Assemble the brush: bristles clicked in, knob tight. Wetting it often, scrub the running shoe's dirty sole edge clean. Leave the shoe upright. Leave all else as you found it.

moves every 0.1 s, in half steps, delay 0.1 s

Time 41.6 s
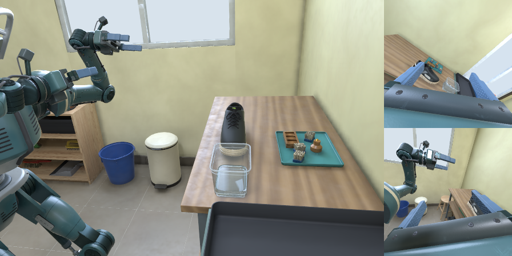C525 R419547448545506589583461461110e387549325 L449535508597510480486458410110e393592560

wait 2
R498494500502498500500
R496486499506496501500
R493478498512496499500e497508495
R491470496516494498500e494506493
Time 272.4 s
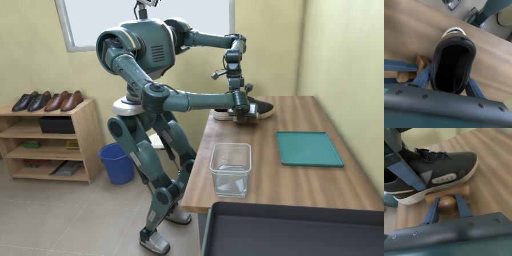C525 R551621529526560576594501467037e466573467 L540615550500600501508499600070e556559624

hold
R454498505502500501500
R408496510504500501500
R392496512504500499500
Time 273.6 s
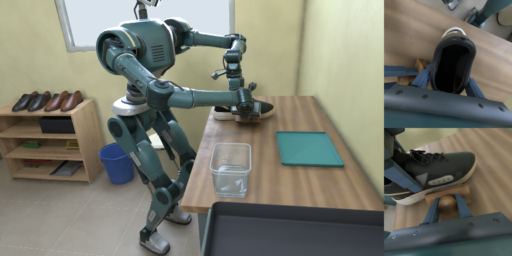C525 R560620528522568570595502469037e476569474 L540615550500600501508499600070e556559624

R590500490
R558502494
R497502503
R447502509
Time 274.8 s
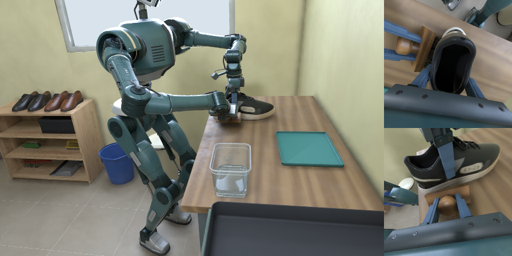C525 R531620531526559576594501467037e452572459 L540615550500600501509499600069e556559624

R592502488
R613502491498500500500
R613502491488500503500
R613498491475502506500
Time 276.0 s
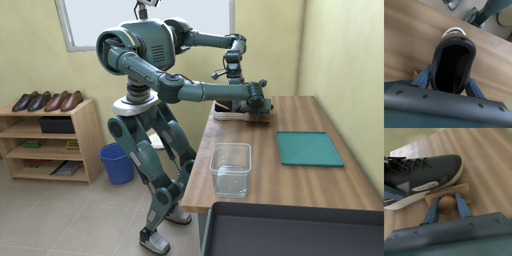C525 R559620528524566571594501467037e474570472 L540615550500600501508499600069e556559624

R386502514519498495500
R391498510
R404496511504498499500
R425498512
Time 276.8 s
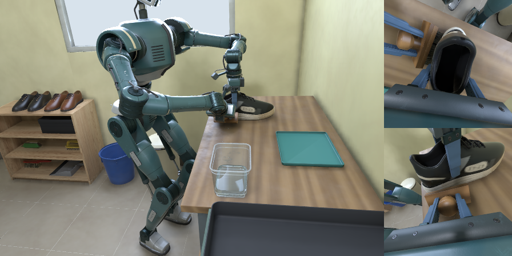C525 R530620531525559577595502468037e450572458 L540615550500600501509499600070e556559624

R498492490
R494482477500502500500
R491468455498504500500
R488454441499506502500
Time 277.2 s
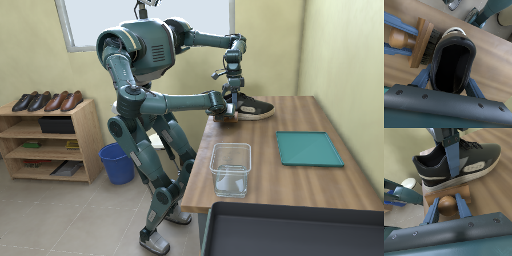C525 R529617527526559576594502467037e447570456 L540615550500600500508500600070e556559624

R490440433498514507500
R493428432496520509500
R497422431492524510500 L500500500500502500500
R501418430493526512500 L500500500500506500500
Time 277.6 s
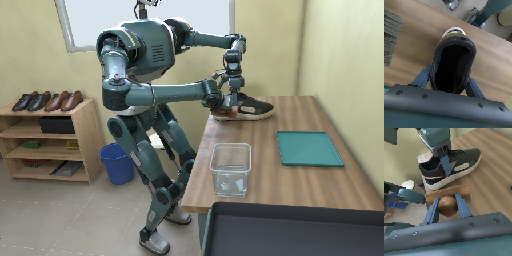C525 R527604514531562572590505456037e440563452 L540615550500600500508500600070e556559624

R501420430493528512500e469440485 L500500500500514500500
R501426428493530512500e470448489 L500500500500522500500
R498442426493532512500e471458493 L499500502500528500500
R499462422491532513500e472468495 L499500504502530500500
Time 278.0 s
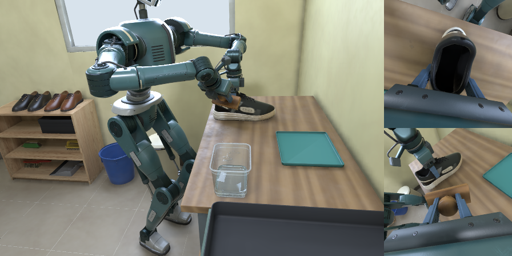C525 R527586496541570559575511435037e431549448 L540615550500600500523501597070e556558625

R500476418491532513500 L501500504502524500500
R500486416491534515500 L500500502500516500500
R498490416491534515500 L500500502
R496494417491534515500
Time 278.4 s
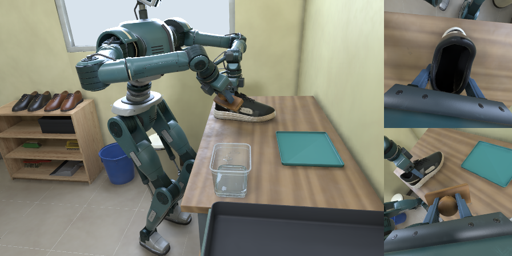C525 R527582480545577545558513420037e428545448 L540615551500600500535500594070e556558625

R495500415491534513500 L500500500502500500500
R497504414491534513500
R497506414491534515500
R496508417489534515500
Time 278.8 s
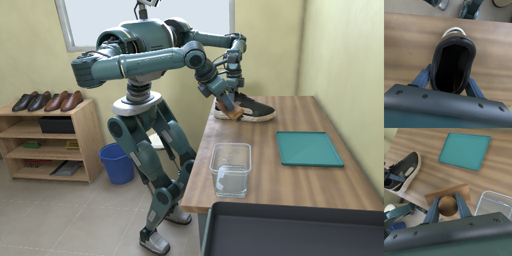C525 R526583462546584528535512407037e425543448 L540615551500600500535500594070e556558625

R495510415489534515500
R494510415491534515500
R494510415491534513500
R494510417489534513500e519486502
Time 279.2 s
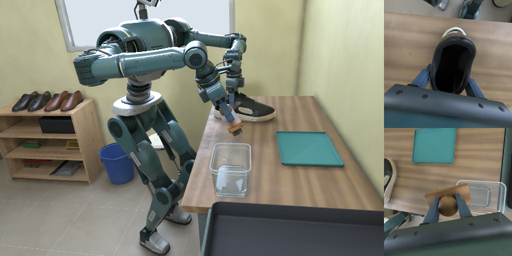C525 R524585443541590512509509401037e427542448 L540615551500600500535500594070e556558625

R495510421491534513500
R494510425491530513500
R494508444494522510500
R497504464495516505500
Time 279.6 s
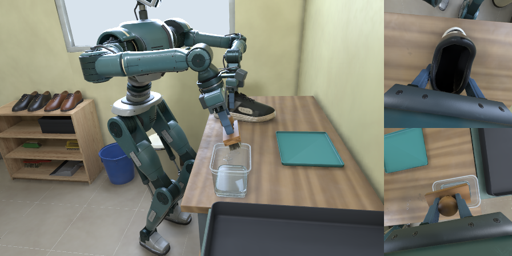C525 R522587426533594496483502401037e432540448 L540615551500600500535500594070e556558625

R500502482497508503500
hold
hold
hold
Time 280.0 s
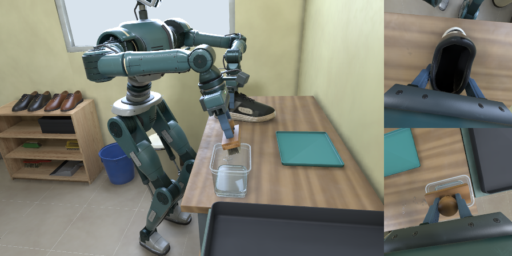C525 R522588424531595494480500402037e433540449 L540615551500600500535500594070e556558625

hold
R500514500
R500534500
R500562500
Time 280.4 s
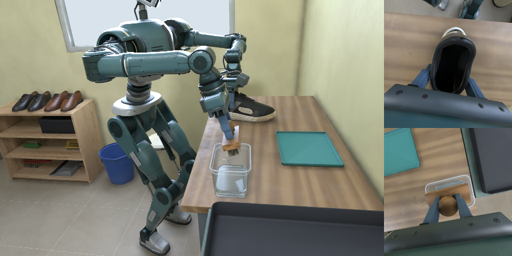C525 R522591424531595494480500402037e433541449 L540615551500600500535500594070e556558625

R500584500
R500596500502500501500
R500594500
R500576502
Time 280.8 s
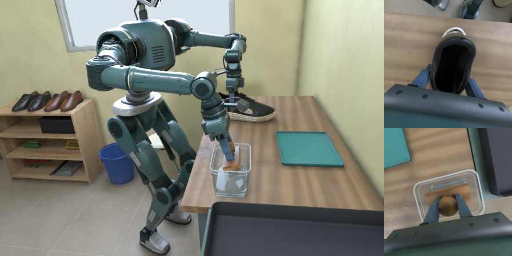C525 R522610423531595495480501402037e435548449 L540615551500600500535500594070e556558625

R499556502
R500530500
hold
R500490500
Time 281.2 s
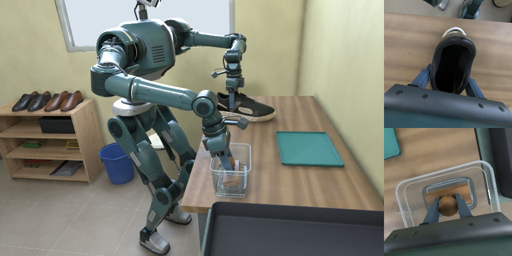C525 R522618424531595495480501402037e436551449 L540615551500600500535500594070e556558625

R498474500
R500462500
R500460500
R500462500
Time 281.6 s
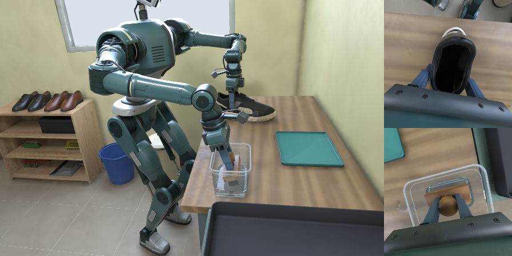C525 R522612424531595495480501402037e435549449 L540615551500600500535500594070e556558625

R500466500e496478499
R500466500e496478499
R500466500e498486499 Le500494500
R500464500
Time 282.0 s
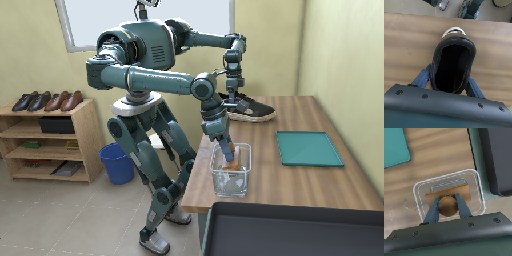C525 R522604424531595495480501402037e434545449 L540615551500600500535500594070e556558625

R500460500498500500500
R500456500
R500452502500500498500
R501452506501498498500
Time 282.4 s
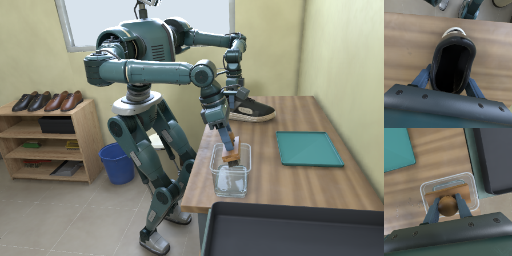C525 R522595424531595494480500402037e433542448 L540615551500600500535500594070e556557625

R503454514501494498500
R506464532502486493500
R507474552506478490500
R508482568509472487500
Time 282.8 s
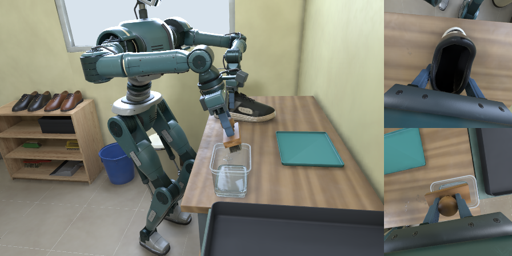C525 R523587430536593499490503401037e431540448 L540615551500600500535500594070e556557625

R510488576511466485500
R511490580511464485500
R512488582511466485500
R512488582511466485500
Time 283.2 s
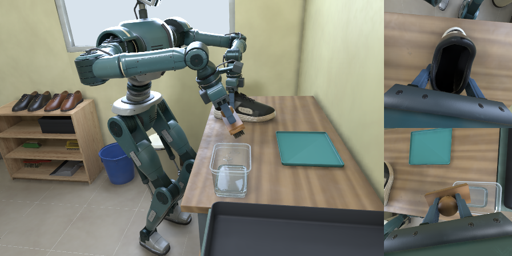C525 R526584445543589514513509401037e428542448 L540615551500600500535500594070e556557625

R509490580511464485500
R509492580511464485500
R508492582509466485500e502504500
R508496582509466485500e506506501
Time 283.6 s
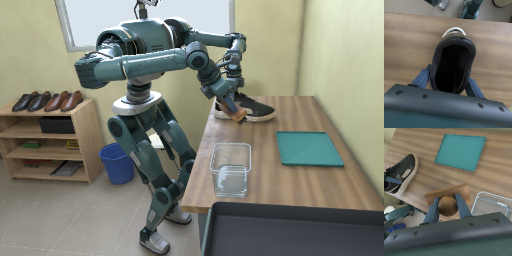C525 R528582463547582532539513409037e427544448 L540615551500600500535500594070e556557625

R507500581510466483500e508508500
R507506579511466485500e511518501
R507508579511466485500e517520502
R506516581511466485500
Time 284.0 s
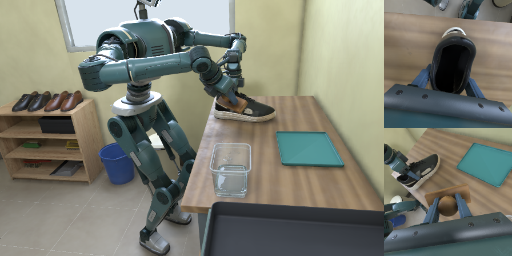C525 R530583482545573551565513425037e431547448 L540615551500600500535500594070e556558625

R505526579511466485500
R506544573509468485500
R505564569509470485500
R502578567509470487500
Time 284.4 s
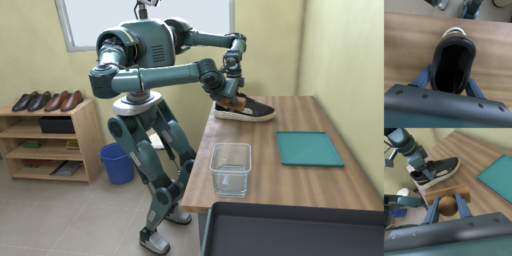C525 R531591497539566564580509441037e435552449 L540615551500600500535500594070e556558625

R502584565507470488500
R503584563507472488500
R504578557507476488500
R502558543506482490500
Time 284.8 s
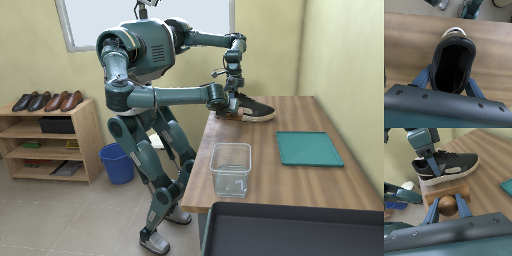C525 R532609511530558576592504460037e442564453 L540615551500600500535500594070e556558625

R500538527503488495500
R499518513
R499506504500498500500
hold
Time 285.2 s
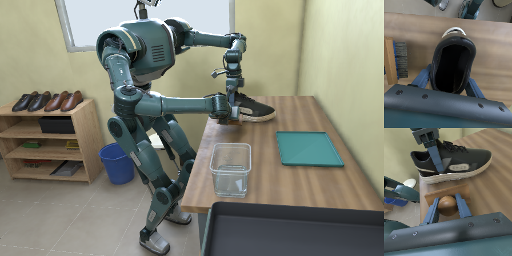C525 R532616516526556579595502468037e446571456 L540615551500600500535500594070e556558625

hold
R489498513 L499500504500506500500
R474500529e485490491 L498500509500510500500
R456502548498502500500e479488489 L496500509500512500500
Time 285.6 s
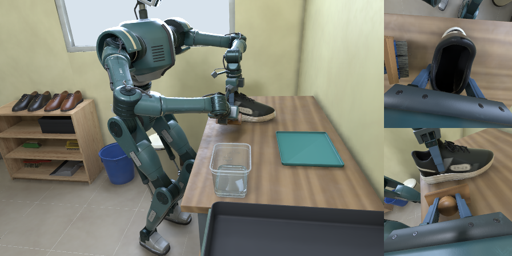C525 R531616518526556579595502468037e446571456 L540615551500600500538500593070e556558625

R445500561 L498500509502512500500
R440500566499502502500 L498500509502512500500
R442500566 L498500509502512500500
R446502567499500502500 L498500509500512500500
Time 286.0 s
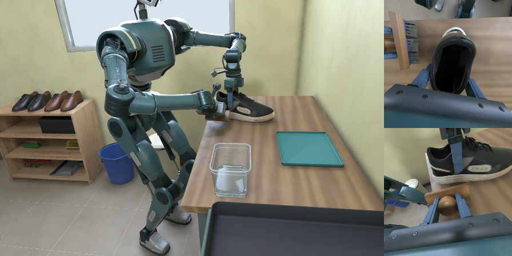C525 R518616533527557577594502466037e440568454 L539615553500600500547500589070e556557627

R454506565499500502500 L498500509500510500500
R476512560 L498500507502506500500
R496516550
R505512538
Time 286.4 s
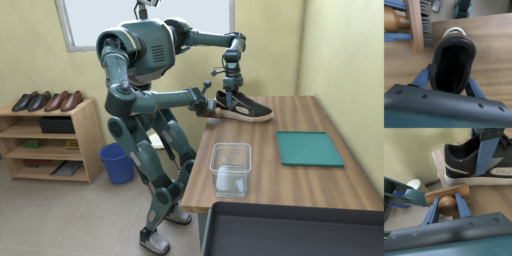C525 R512618544526558577594503466037e441569454 L539615554500600500551500586070e556557628

R511506520498500500500
R533502492
R559504471 L500500498
R580504458494500501500
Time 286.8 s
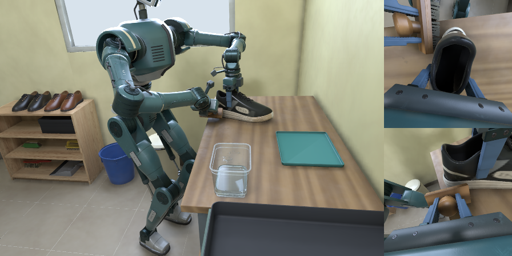C525 R519620545525559576594504466037e448571457 L539615555500600501551499586069e556557628

R582502457488500503500
R557498472e535486510
R524498490
hold
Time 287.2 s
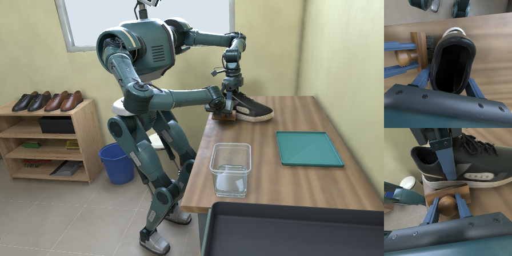C525 R529620538524564573594504466037e455569459 L540615555501600501550498586069e556557628

hold
R540498480488500503500
R576496459479500505500
R589498453
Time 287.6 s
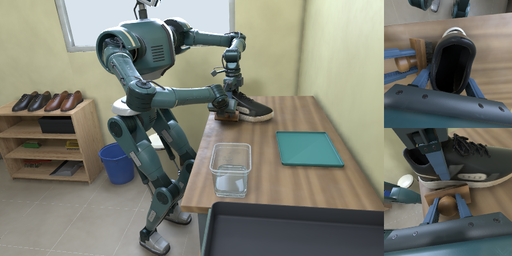C525 R536620534522570568594504466037e460566461 L540615555501600502550498587069e556557628

R577500462498502499500
R519500495
R458500529
R420500551510498498500
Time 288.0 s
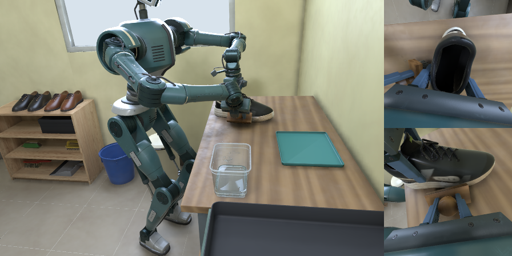C525 R541620531524572566593502464037e462566462 L540615555501600501549498587069e556557628

R413502556521496495500
R411502557525496492500e439526480
R411498557521498495500 L497502495497504503500
R411494555512498497500
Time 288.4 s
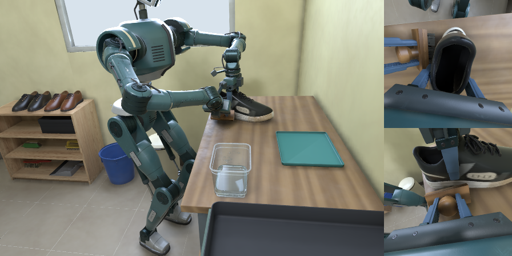C525 R523620543527561575593503465037e450570457 L539615555500600501550499586069e556557628

R423494546
R484498510
R549502473 L497500497
R584502455495498503500
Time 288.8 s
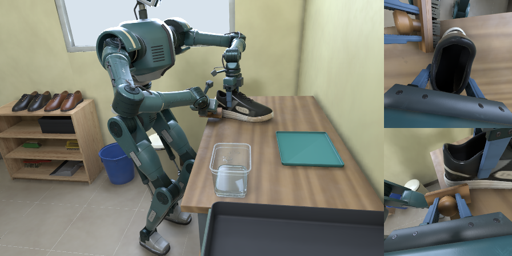C525 R516620546526559576594503465037e447570456 L539615555500600501551499586070e556557628

R591500451486500503500
R593498450481500505500
R592496448479502505500e568468524
R591498451
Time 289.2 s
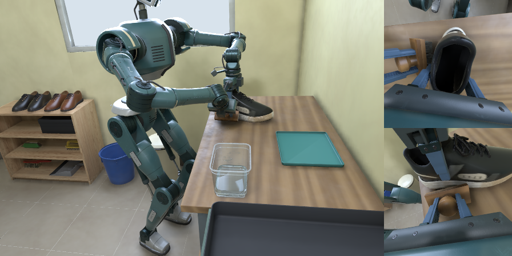C525 R537620534522570568594504466037e460566461 L540615555500600501550499587069e556557628

R577500462
R519500495500500498500
R458500529
R420500551511498495500
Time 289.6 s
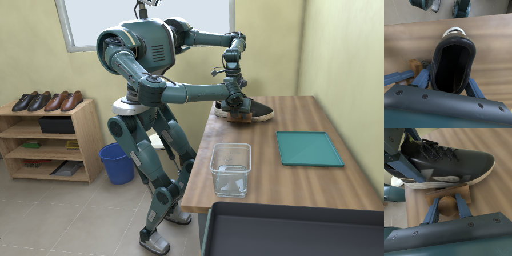C525 R541620531524572565593502464037e463565462 L540615555500600501549499587069e556557628

R411502557523496494500
R411500557525498494500
R411498557519498495500
R412496553512498497500e459502483
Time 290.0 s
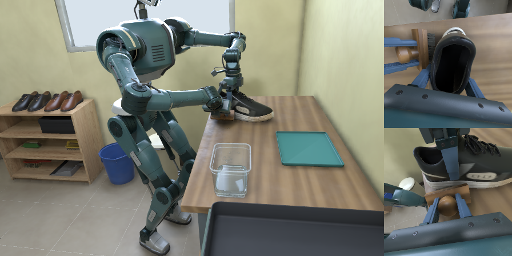C525 R523620543526561575594503465037e450570457 L539615555500600501551499586069e556557628

R424496543
R484498510
R550502475
R584502455495498503500
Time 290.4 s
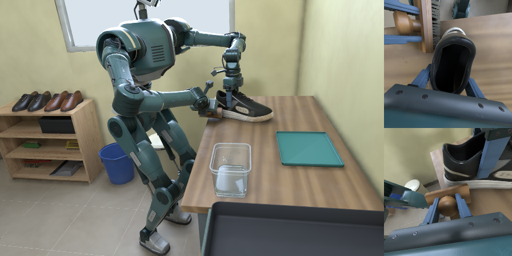C525 R518620545526559576594503466037e448570457 L539615555500600501551499586069e556557628

R591500451486500503500
R592498448479500505500
R592496448476500504500
R584498455
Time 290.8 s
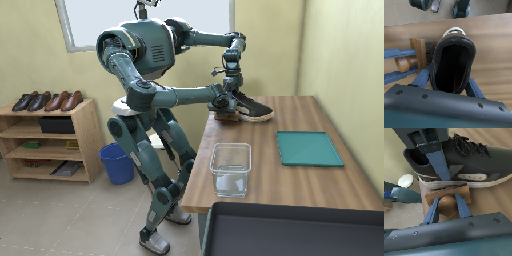C525 R534620535522569569594504466037e457568459 L539615555500600501550499586069e556557628

R577500460500502498500 L496500493498500500500
R575500469 L498500484499492502500
R577500479 L501500477499480502500
R577500487 L501502477498474500500
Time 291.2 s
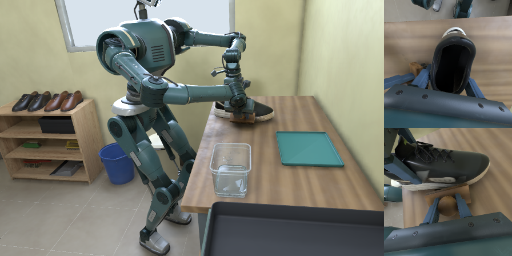C525 R552620527523571567594503465037e469567467 L540615553500600501542499591069e556557626

R572500491 L500502482498474500500
R567500496 L499502486498474500500
R566500500 L500502490498472500500
R568498510 L501502494498470500500
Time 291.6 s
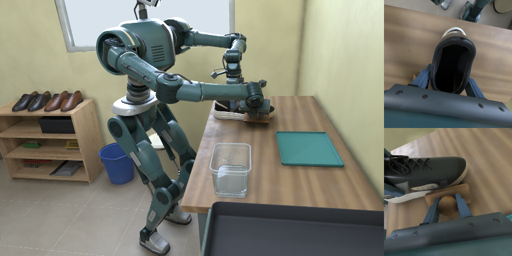C525 R566620525522571567594503466037e481568478 L540615551500600501521499598069e556558624

R562498516500502498500 L500502498498474500500
R513500518498502499500 L500502498498484500500
R455502511e462498446
R414506511512500497500e426516417 L501500498
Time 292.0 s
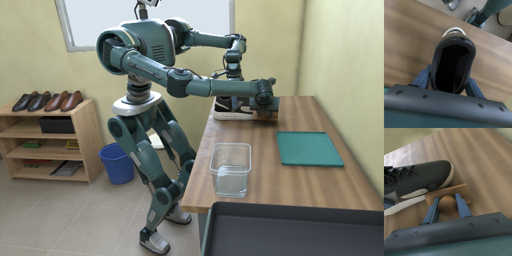C525 R569619527523572566594502465037e483566480 L539615550500600500508500600069e556559624

R406508513523498494500e416532426
R435508512517498496500
hold
R494504508502498501500
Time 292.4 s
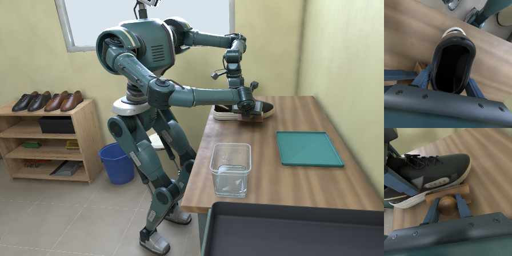C525 R556619528526564573594502465037e471570469 L539615550500600501508499600069e556558624

hold
hold
R455502509506498499500
R412502511512498497500
